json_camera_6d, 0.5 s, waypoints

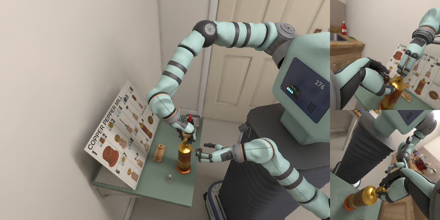R 81 113 759, 4 72 69, 91 26 -32, 12, tips 12 26 104, 20 51 105, 5 50 106. L 140 146 735, -56 -12 82, 75 -48 45, 32, tips 13 -17 105, 20 -62 106, 5 -62 105. Base. Camera 1686, -3 -71 -70
{"right": {"position": [0.081, 0.113, 0.759], "rotation": [0.406, -0.643, 0.649, 0.913, 0.256, -0.317], "gripper": 0.012, "thumb": [0.012, 0.026, 0.104], "index": [0.020, 0.051, 0.105], "middle": [0.005, 0.050, 0.106]}, "left": {"position": [0.140, 0.146, 0.735], "rotation": [-0.338, -0.868, -0.364, 0.753, -0.481, 0.449], "gripper": 0.032, "thumb": [0.013, -0.017, 0.105], "index": [0.020, -0.062, 0.106], "middle": [0.005, -0.062, 0.105]}, "base": [0.000, 0.000, 0.000]}

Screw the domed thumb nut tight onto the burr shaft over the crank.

{"right": {"position": [0.081, 0.115, 0.762], "rotation": [0.407, -0.623, 0.667, 0.912, 0.244, -0.329], "gripper": 0.000, "thumb": [0.012, 0.034, 0.102], "index": [0.019, 0.047, 0.104], "middle": [0.005, 0.046, 0.104]}, "left": {"position": [0.140, 0.146, 0.735], "rotation": [-0.338, -0.868, -0.364, 0.753, -0.481, 0.449], "gripper": 0.032, "thumb": [0.013, -0.017, 0.105], "index": [0.020, -0.062, 0.106], "middle": [0.005, -0.062, 0.105]}, "base": [0.000, 0.000, 0.000]}
